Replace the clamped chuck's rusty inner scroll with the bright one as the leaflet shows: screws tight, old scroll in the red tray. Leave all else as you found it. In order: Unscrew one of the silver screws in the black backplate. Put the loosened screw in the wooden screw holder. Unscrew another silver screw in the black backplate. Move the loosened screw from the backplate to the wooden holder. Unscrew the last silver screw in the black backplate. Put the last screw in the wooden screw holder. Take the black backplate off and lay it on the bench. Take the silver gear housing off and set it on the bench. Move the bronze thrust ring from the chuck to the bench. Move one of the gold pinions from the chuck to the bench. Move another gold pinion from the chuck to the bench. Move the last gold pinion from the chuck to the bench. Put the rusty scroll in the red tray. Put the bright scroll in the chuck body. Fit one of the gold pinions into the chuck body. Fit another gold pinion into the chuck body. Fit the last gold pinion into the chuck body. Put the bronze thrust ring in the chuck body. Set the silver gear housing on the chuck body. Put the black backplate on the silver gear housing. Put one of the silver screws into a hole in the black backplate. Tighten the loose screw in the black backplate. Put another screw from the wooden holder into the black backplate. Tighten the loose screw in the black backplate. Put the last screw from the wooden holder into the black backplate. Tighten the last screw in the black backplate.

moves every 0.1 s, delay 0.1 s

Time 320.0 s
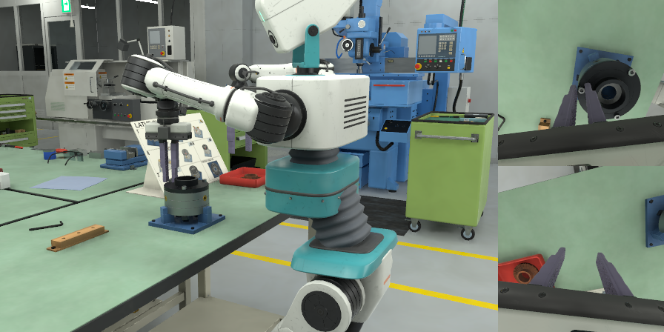C511 R489568669500600500424500436064e560502694 L438580609500600499600500490017e436500535

L500500500500441500500
L500499500501441500500e504489501
L500500500500441500500
L500499500500441500500
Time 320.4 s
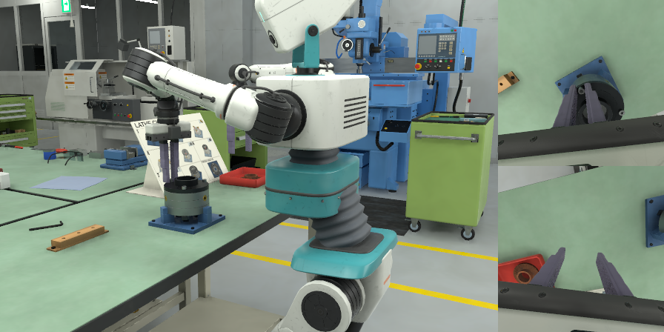C511 R489568669500600500424500436064e560502694 L438580609500600500570500571017e438497536

L500500500500441500500
L500500500500441500500
L500500500500444500483e508486504
L500499500500465501500
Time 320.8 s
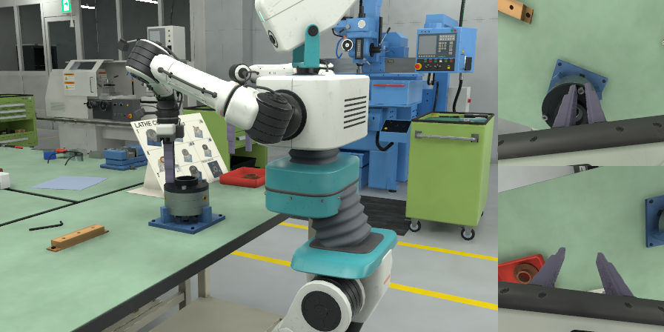C511 R489568669500600500423500436064e560502694 L438580609501600500479500598017e441491537

hold
hold
L500501500500500499500
hold
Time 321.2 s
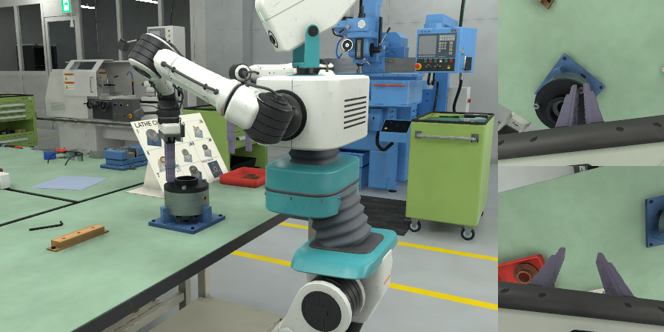C511 R489568669500600500423500436064e560502693 L438580609500600500469500595012e442489538

L500501500500504500500
L500501500500525500500
L500501500500547500500
L500501500500557500500
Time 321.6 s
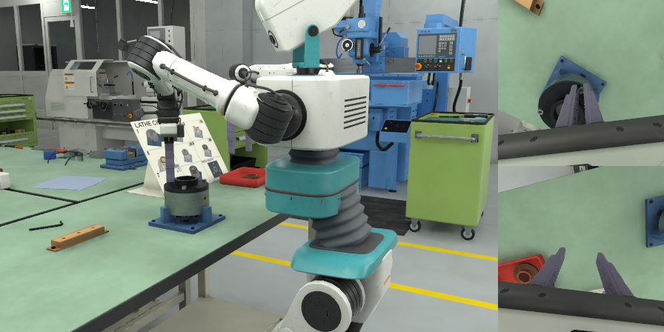C511 R489568669500600500424500436064e560502694 L438580609500600500494500600012e441491537

L500501500500560500500
L500501500500560500500
L500501500500559500500
L500501500500559500500e496509499
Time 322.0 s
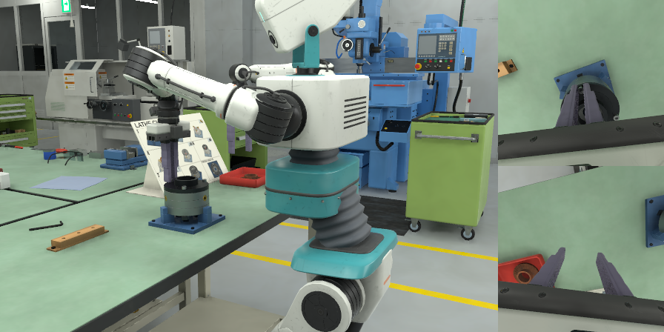C511 R489568669500600500424500436064e560502694 L438580609500600500574500568012e438496536

L499501500500560500500
L499501500500560500500
L499501500500559500500
L499501500499559500500
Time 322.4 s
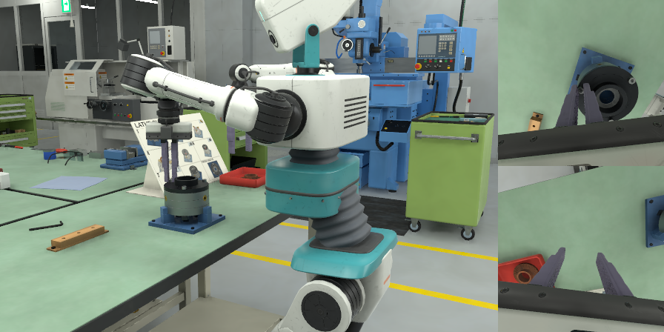C511 R489568669500600500423500436064e560502694 L438580609500600500599500484012e436500535

L499501500499559500500e499505500
L499501500500559500500
L499501500500559500500
L498501500500559500500
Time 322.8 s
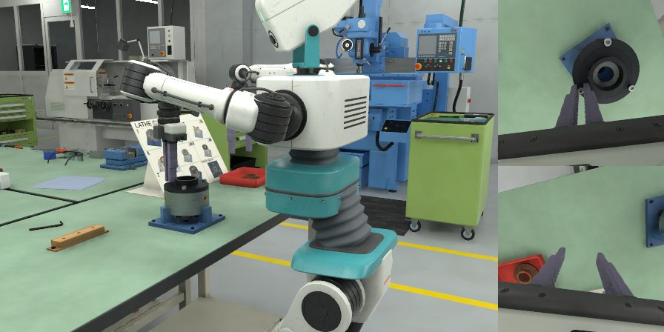C511 R489568669500600500423500436064e560502694 L438580609500600500550500413012e435503535

L498501500500559500500
L498501500500559500500
L498501500500560500500e499504500
L498501501500560500500
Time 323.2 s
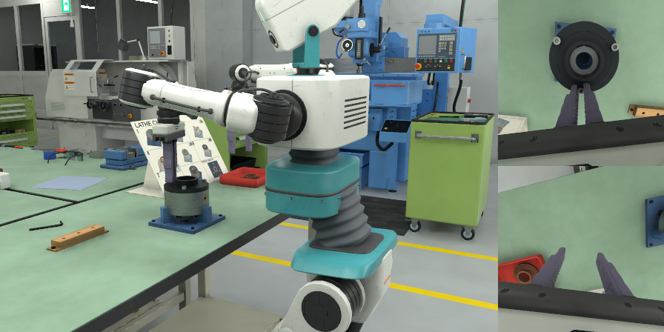C511 R489568669500600500423500436064e560502694 L438580609500600500463500407012e434507534

L499501501500559500500
L499501501500559501500
L499501501501555501510
L499501500500535500505
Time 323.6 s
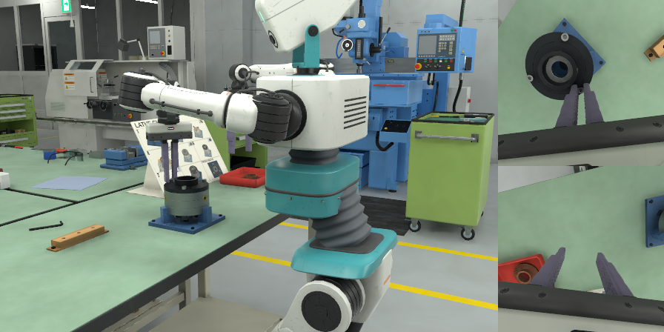C511 R489568669500600500424500436064e560502694 L438580609500600500405500470012e434510534

L499501500500513500500
L499501500
hold
hold
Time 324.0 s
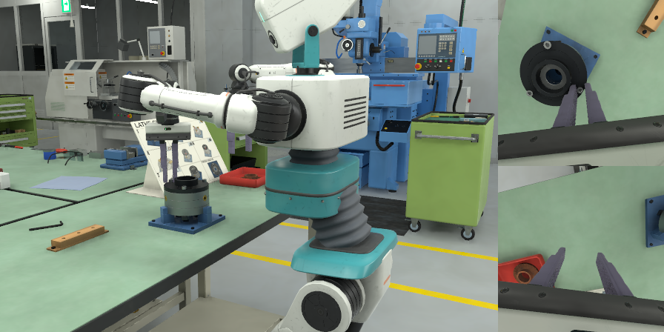C511 R489568669500600500424500436064e560502694 L438580609500600501400500490017e434511534

hold
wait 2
L500493500
L500485500
L500474499500498500500e503484500
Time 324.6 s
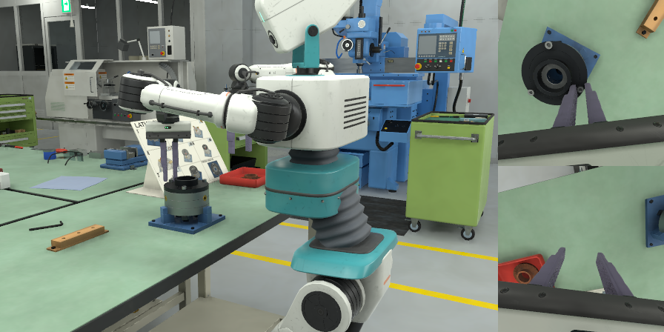C511 R489568669500600500424500436064e560502694 L438578609500600501400500490017e434510534

L499466496500494500540
L495463485500486500540
L491465471500479500540
L486476458500475500540
